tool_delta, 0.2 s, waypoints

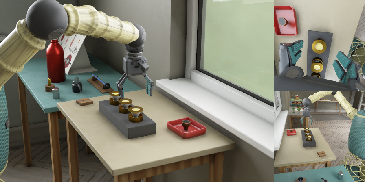R -10 588 1674, 1 100 0, -97 0 -24, 99. Camera 746, 0 32 95, 100 1 0

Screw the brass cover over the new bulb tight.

R499500476500500500513
